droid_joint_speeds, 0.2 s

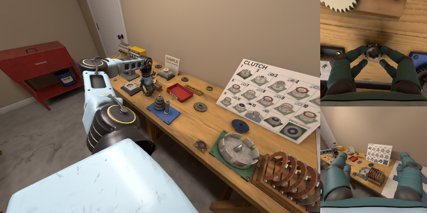R joints 17 58 58 120 -59 86 -92, 335 -337 1349, 67 74 -7, 73 -68 -9, 112, tips 19 -66 131, 19 66 131, -19 66 131, -19 -66 131. L joints 55 97 -70 75 -82 77 -90, 337 650 909, 0 0 -100, 38 -93 0, 29, tips 19 23 131, 19 -23 131, -19 -23 131, -19 23 131. Torso joints 694. Base. Head 59 46. Camera 93 70 1396, 36 60 -72, 86 -51 0

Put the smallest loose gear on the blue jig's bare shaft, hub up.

[0.00, 0.00, 0.00, 0.00, 0.00, 0.00, 0.00, 0.00, 0.000, 0.000, 0.000, 0.000, 0.000, 0.000, 0.000, 0.000, 0.000, 0.000, 0.000, 0.000, -0.01, -0.01, -0.01, 0.00, 0.00, -0.02, 0.01, 0.83, 0.000, -0.026, 0.003, 0.000, 0.028, -0.001, 0.000, 0.029, -0.001, 0.000, -0.029, -0.001, 0.000, 0.000, 0.000, 0.00, 0.00, 0.00]
